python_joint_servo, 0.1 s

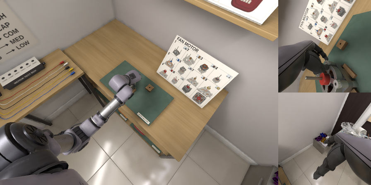R joints -3 7 135 -21 -100 67, 403 -362 247, 31 13 -94, 38 -92 0, 96, tips 15 -12 123, 26 105 124, 5 106 125, -16 106 122, -40 102 103. L joints 0 12 103 2 -55 -14, 515 374 105, 21 32 -92, -96 23 -14, 4, tips 13 -33 124, 22 -60 126, 5 -44 63, -12 -41 57, -27 -39 51. Torso joints 480. Base. Head 43 63. Camera 206 43 833, 33 31 -89, 68 -73 0
right.servo_j([-0.051, 0.122, 2.349, -0.372, -1.748, 1.162])
right.gripper.move(0.096)
right.move_thumb(0.015, -0.012, 0.123)
right.move_index(0.026, 0.105, 0.124)
right.move_middle(0.005, 0.106, 0.125)
right.move_ring(-0.016, 0.106, 0.122)
right.move_little(-0.040, 0.102, 0.103)
left.servo_j([-0.006, 0.217, 1.800, 0.034, -0.953, -0.248])
left.gripper.move(0.004)
left.move_thumb(0.013, -0.033, 0.124)
left.move_index(0.022, -0.060, 0.126)
left.move_middle(0.005, -0.044, 0.063)
left.move_ring(-0.012, -0.041, 0.057)
left.move_little(-0.027, -0.039, 0.051)
torso.move(0.480)
base.move(0.000, 0.000, 0.000)
head.move(0.754, 1.101)

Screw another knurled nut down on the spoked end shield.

right.servo_j([-0.051, 0.129, 2.349, -0.367, -1.750, 1.166])
left.servo_j([0.015, 0.159, 1.773, -0.111, -0.980, -0.126])
left.gripper.move(0.005)
left.move_thumb(0.013, -0.032, 0.124)
left.move_middle(0.005, -0.043, 0.063)
left.move_little(-0.028, -0.038, 0.051)
